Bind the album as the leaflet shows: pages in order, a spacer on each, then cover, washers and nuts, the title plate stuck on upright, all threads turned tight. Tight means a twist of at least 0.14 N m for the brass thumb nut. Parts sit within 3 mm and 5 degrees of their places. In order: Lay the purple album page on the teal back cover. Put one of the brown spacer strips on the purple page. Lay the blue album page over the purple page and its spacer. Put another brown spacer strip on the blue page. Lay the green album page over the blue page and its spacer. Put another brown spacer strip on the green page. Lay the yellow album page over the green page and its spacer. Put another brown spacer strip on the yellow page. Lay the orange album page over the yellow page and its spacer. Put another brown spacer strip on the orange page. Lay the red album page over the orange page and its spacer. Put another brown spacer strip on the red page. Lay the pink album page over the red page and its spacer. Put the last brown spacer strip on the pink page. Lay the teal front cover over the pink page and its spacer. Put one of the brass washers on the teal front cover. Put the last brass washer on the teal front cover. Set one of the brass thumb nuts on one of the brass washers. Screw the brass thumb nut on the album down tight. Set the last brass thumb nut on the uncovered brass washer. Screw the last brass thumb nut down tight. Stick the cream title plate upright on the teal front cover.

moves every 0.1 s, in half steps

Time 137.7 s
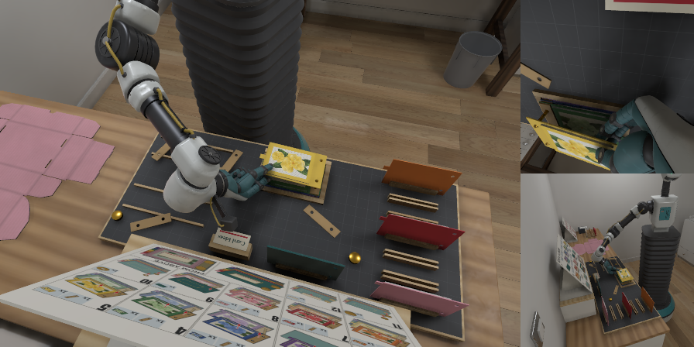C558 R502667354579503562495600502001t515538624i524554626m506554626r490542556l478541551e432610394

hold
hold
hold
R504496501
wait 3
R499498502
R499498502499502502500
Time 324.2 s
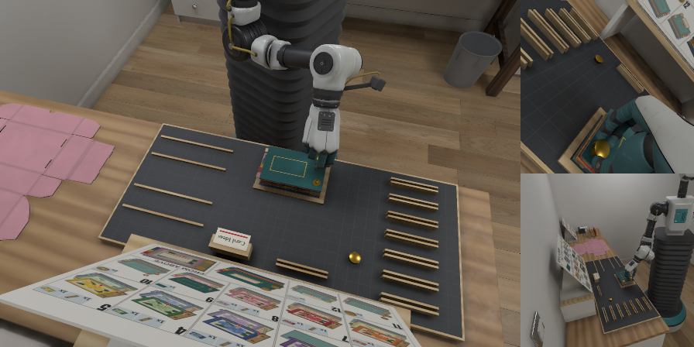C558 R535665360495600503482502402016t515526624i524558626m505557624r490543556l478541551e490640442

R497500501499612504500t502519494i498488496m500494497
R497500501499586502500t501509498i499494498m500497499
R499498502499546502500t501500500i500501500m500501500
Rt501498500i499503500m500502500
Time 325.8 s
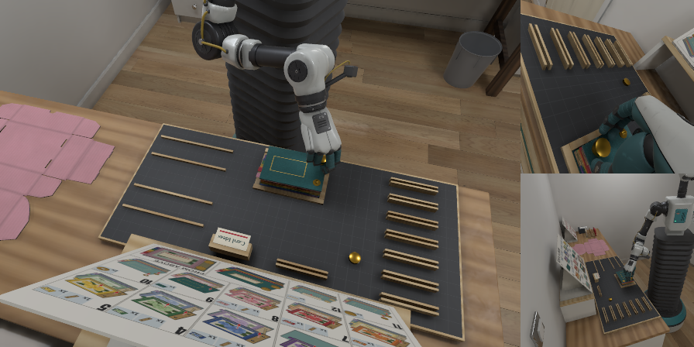C558 R535666361499600500544500410033t515523624i523571626m507571626r490540565l478539559e471636438

R504496506501384498500
R504496506501390498500
R502496505501398498500
R502496501501402498500
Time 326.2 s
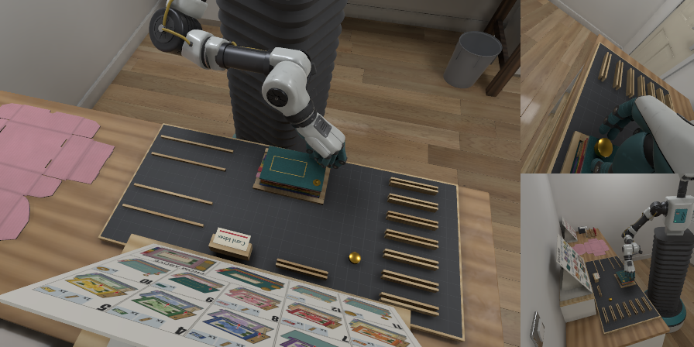C558 R535666362499600500589501454033t515523624i523571626m507571626r490540566l478539559e452620421

R502496501501404498500
R502496501501404498500
R502496501501402498500t500505500i500493500m500494500
R499494502502392501500
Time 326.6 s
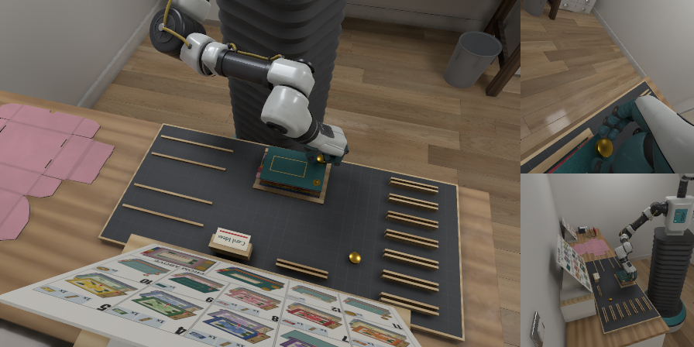C558 R535666361500600499597500524027t515525624i523567626m507568626r490540566l478539559e455614411

R501494503502392501500t500505500i500493499m500494500
R503494503503424499500t500504500i500493499m500494500
R503496503503464499500t500504500i500494500m500494500
Rt499500500i500495500m500494500
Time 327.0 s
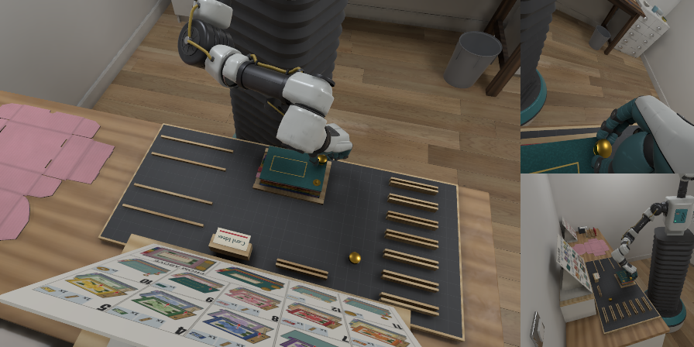C558 R535666362500600500578500562019t516527625i524560626m507562626r490540566l478539559e470618406

Rt500506498i500499499m500498498
Rt501514496i499497498m499496497r500500498l501500498
Rt501521494i499494497m499493496r500500497
Ri499493497m499491496l501500497
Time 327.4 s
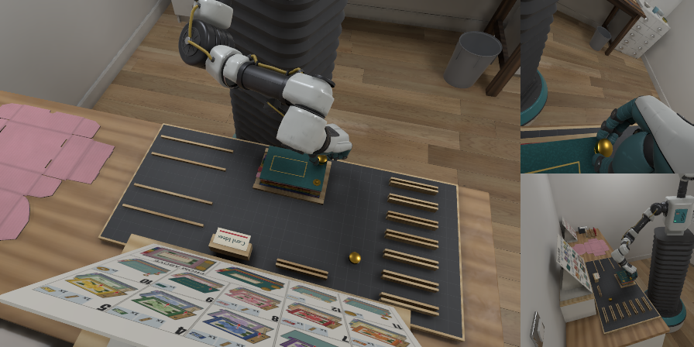C558 R535666362500600501578499563016t516529624i524560625m506562625r490540563l479539558e470618406

R502494501t501519494i499492497m500490496r500500497
R500494500t500513496i499495498m500493497r500500497l500500498
Ri499495499r500500497l500500498
Rr500500497l500501498
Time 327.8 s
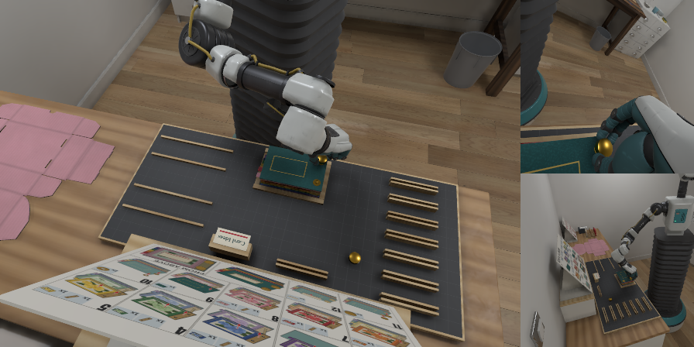C558 R535666362500600501578499563016t516529624i524560625m506562625r490540561l479539555e471618406

Rl500501498
Rr500501497l500501498
hold
Rl500501498
Rr499501499
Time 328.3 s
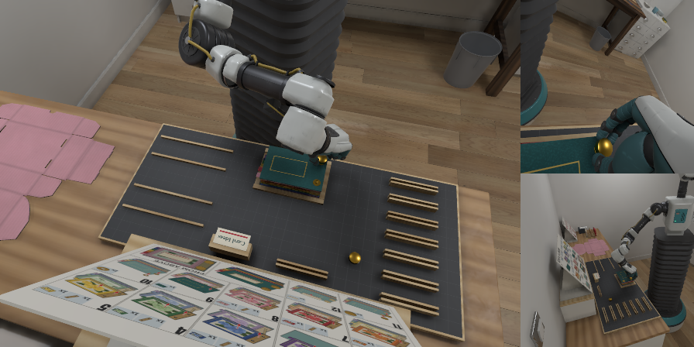C558 R535666361500600501578499563016t516529624i524560625m506562625r491541557l478541552e471618406

R502496501497516501500
R502496501497558501500
R502496501497594501500t499513496i499494498r500502499
R500496500500606500500t499514496
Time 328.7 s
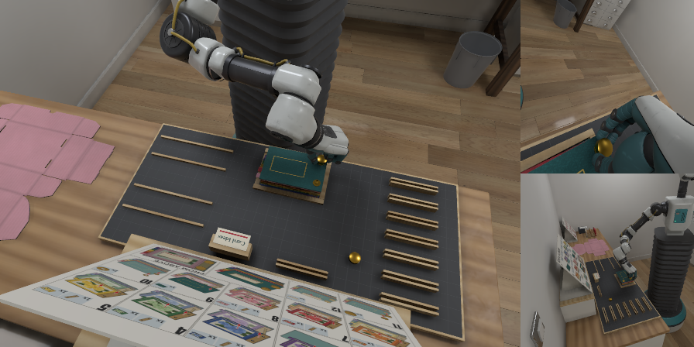C558 R535666361499600500597501526016t516529624i524560625m506562625r490543556l478542551e460616409

R502496501501600498500m500492497
R503496499499596497500t501516495i498493497m500490496
R503498499498596499500t501518495i498492497m499489496
R502498501498596499500t501513496i499495498m499492497
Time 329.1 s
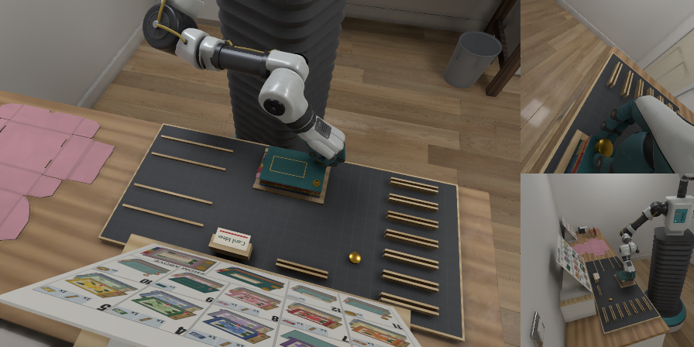C558 R536665361500600500596500470016t515530624i523559625m507562625r490543556l478542551e450615417

R502498501500600500500t501515496i499494498m499491497
R501498498499606502500t501518495i499493498m500490496
R501498498499614502500
R499498497499620502500
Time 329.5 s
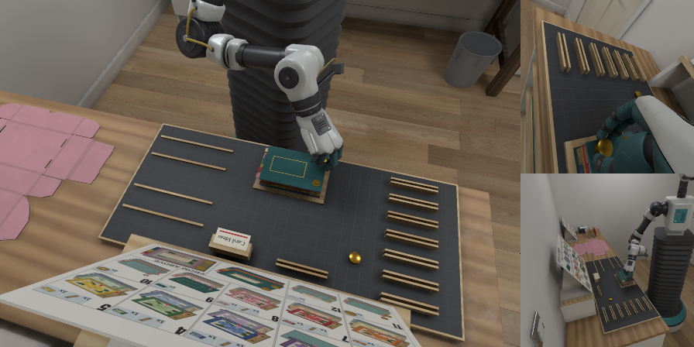C558 R536665361501600500546500411016t515530624i524559625m507562626r490543556l478542551e462631433

R499498497499624502500i498492497
R498498499501624503500
R498498499501626503500
R498498499501624503500t501516495i499493498
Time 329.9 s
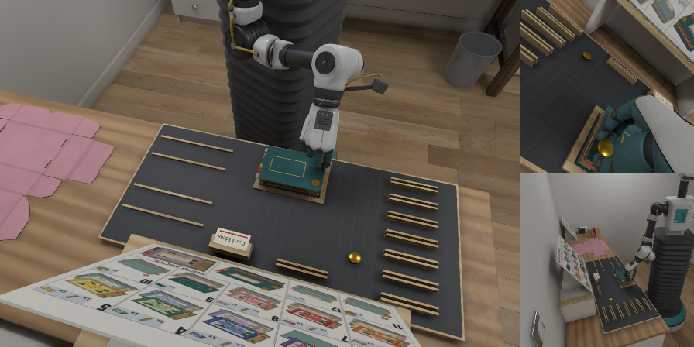C558 R535666360501600500465501406016t515530624i523559625m507562625r490543556l478542551e491641443

R499496502499594504500t501508498i500497499m500496498
R499494502499548504500t501500500i500501500m500501500
R500496500499482502500t500498500i500503500m500503500
R500496500502422501500t500496500i500505500m500504500
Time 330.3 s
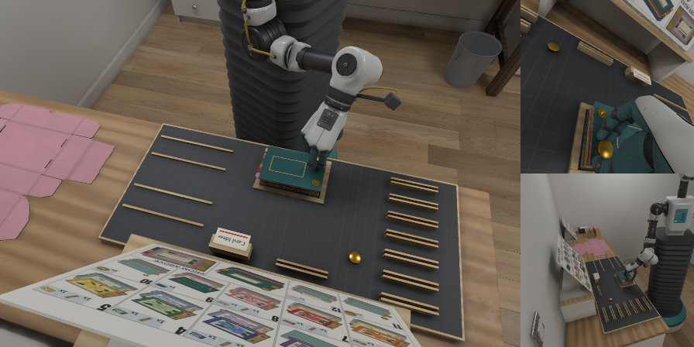C558 R535666360500600500447500415021t515526625i524561625m507564625r490543556l478542551e502640442

R499496502500384500500t500494499i500509500m500508499r500499502l500499502
R500494504500374500500m500506500r500498506l500499503
R502496505498372499500i500505500r500499504l501497504
R505496504500372500500t500501500r500497504l501499505
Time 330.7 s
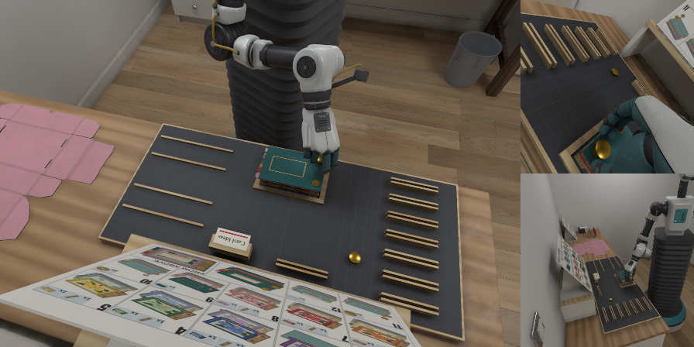C558 R535665360499600500516500401033t515521624i524569625m507570625r490541560l478540554e478639441

R505498504501378498500r500498504
R504496506501384498500l500500503
R504496506501390498500r500500502
R502496505501396498500r500500502l500500502
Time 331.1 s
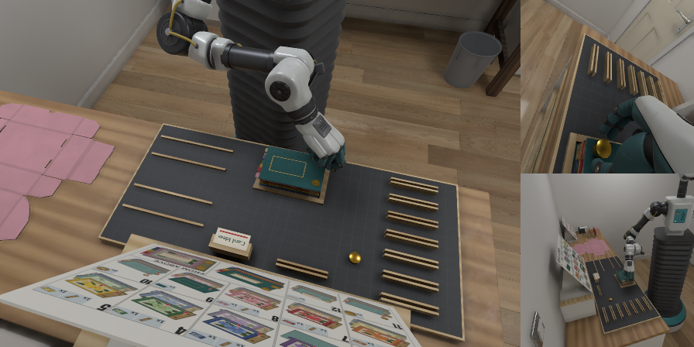C558 R535666361499600499581501441032t515523624i524570625m507571625r490539564l479539558e454623425

R503496503503400499500
R501496503503404499500r500501501
R501496503503404499500r500501501
R501496503501400498500t500504501i500497501m500495500
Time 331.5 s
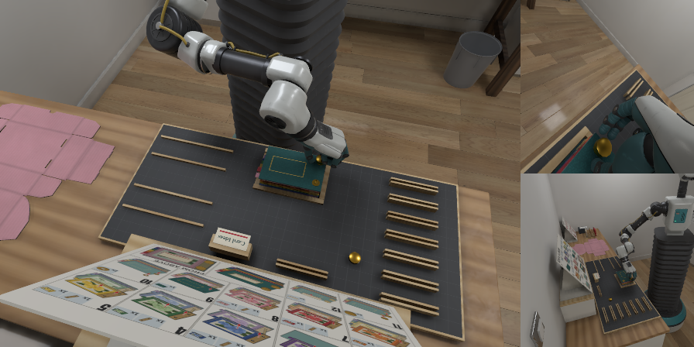C558 R535666361499600500600501509032t515523624i524570625m507571625r490540566l478539560e453614412

R503494503501392498500
R502494505503394497500t500505500i500495500m500494500
R502494505503428497500t500506500i500493500m500494500
R502494505503466499500t500501500i500494500m500494500
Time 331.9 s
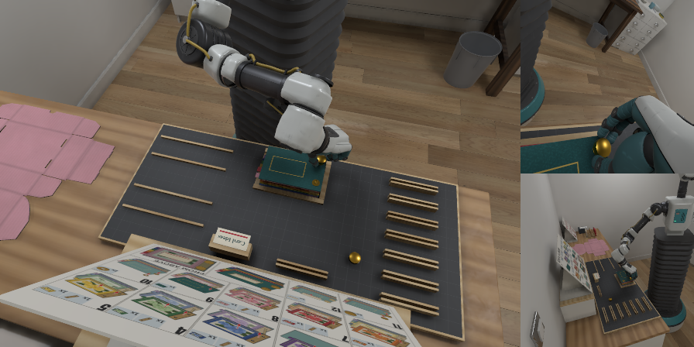C558 R535666361500600500579500562020t515527625i524563626m507563626r490540566l478539560e469618407

Ri500494500m500494500
Ri500497499m500494499
Rt500510498i499497499m499498499r500500499l500500499
Rt501518495i499495498m499496497r500500497l500500497
Rt502524493i498492497m499493496l501500497
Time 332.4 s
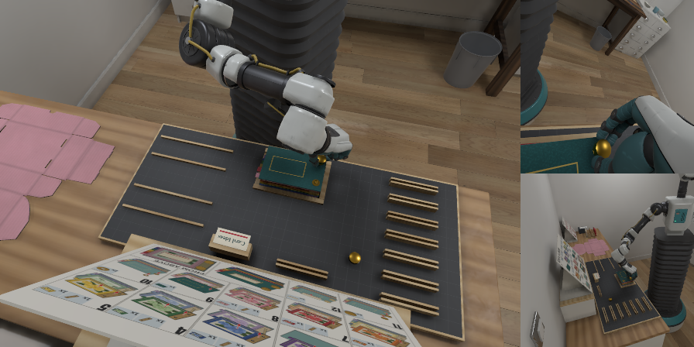C558 R535666362500600500578500563018t515527625i524560626m506560626r490540566l478539559e471618406

Ri499491497m500492496r500500497
Ri498490497m500491496r500500497l501501498
R502496501498516499500t501514496i499493498m500493497r500500497l501500498
R502496501497558501500r500500497l500500498
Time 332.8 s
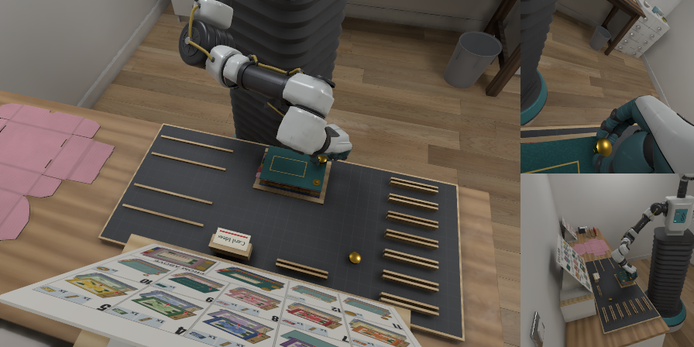C558 R535666361500600501578499563016t515529625i524561626m506561625r490540562l479540556e470618407

R500496500499594502500r500500497l500500498
R500496500500606500500t501515496i498492498l500500498
R500496500498602499500t502517495i498491497m500492496r500501498l500501498
R502496501498596499500t502519494i498490497m499490496l500501498
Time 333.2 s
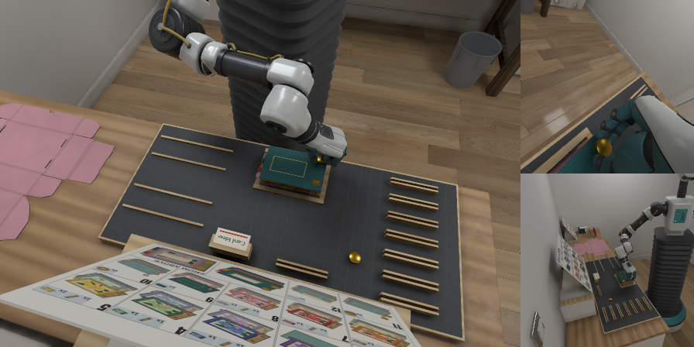C558 R535666361499600500600501510016t515529625i524561626m506561626r491540559l479540553e453614412

R502496501498596499500t502520493i498489496r499501498
R504496501498598499500r499501499l500501499
R502496501498602499500m500491496l500501499
R503496499500606500500t503520494i498491497r500502499
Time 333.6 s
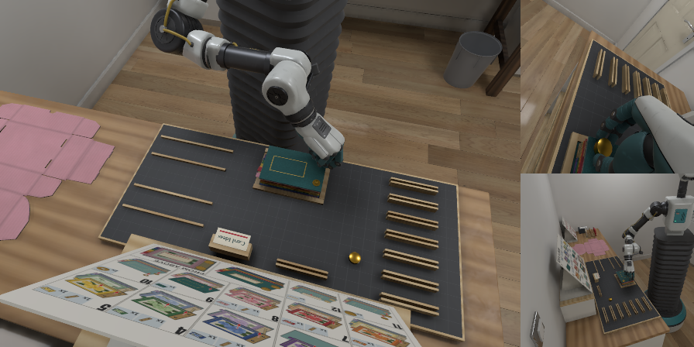C558 R535666361500600500586500448015t514530624i524560625m505560625r490541557l478541551e453622424

R501496498499612502500
R501498498499620502500
R500498500499624502500
R500498500501624503500
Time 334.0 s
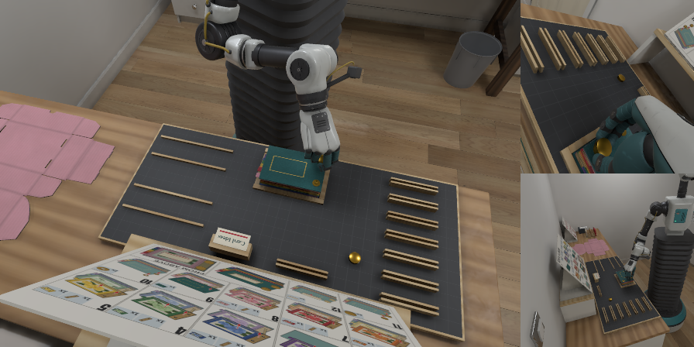C558 R535665360501600500517500401015t516530625i524560626m506560625r490543556l478542551e477638441

R500498500501626503500
R500498500501626503500t502518495m500492496
R501498503500594504500t501508498i499496499m500496499
R501498503500550504500t500500499i500501500m500501500
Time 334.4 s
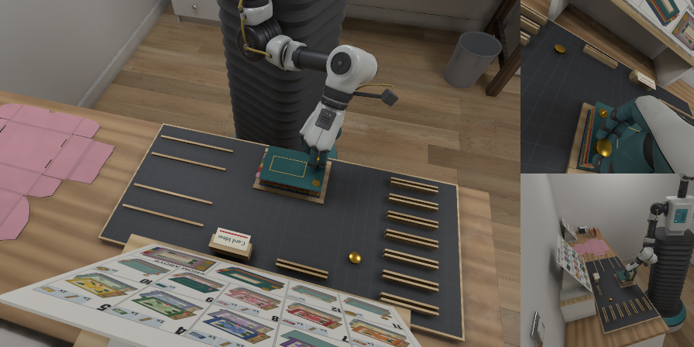C558 R535665360501600500443500418016t515529625i524560625m506560625r490543556l478542551e501640442

R501498503501482503500t500498500i500503500m500503500
R502496501502422501500t501497500i500505500m500505500
R501496503500386500500t501494500i500510500m500510500r500499502l500499501
R500496504500374500500m500508500r500500504l501498505
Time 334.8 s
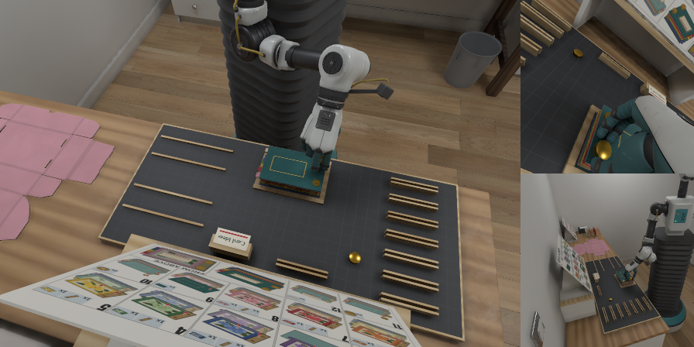C558 R535666360500600500465500406025t516525625i524564626m506564626r490543556l478542551e492641443

R502498505500374500500m500504500r500499504l500499504
R503498503500374500500t500501500i499501500r500498506l501498504
R504498506500378500500l501498503
R504498506501382498500t500502500r500500503l501499503
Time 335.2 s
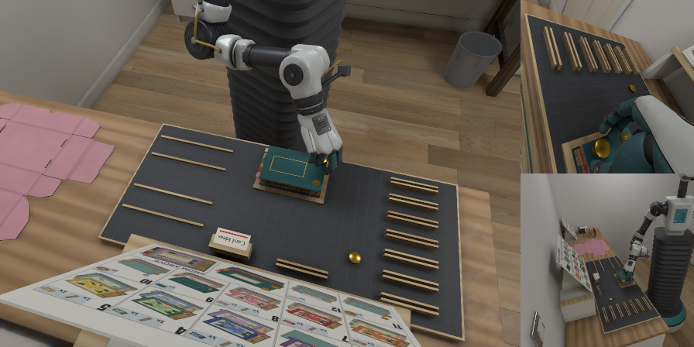C558 R535666360499600499555500416034t516522625i524570625m506570626r490540563l479539557e463632433

R504496506503392499500r500500502
R500498504503398499500r500500502l500500501
R501498503503402499500l500500501
R501498503503404499500
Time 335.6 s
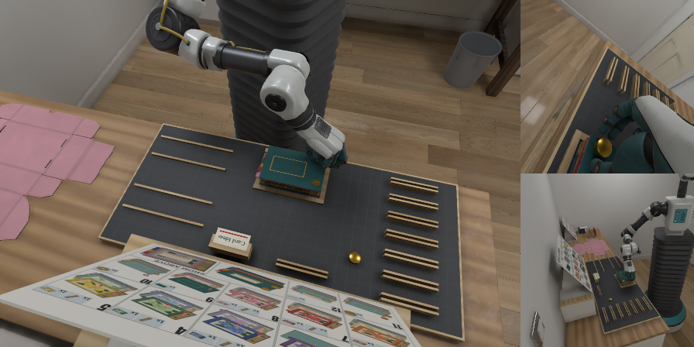C558 R535666361499600500596501471033t516523625i523570625m506570626r490541565l479538559e451616418

R502496501503404499500
R501496503501402498500t499506500i500495500m500495500
R499496502501392498500
R500494504503394499500t500506500i500494500m500494500
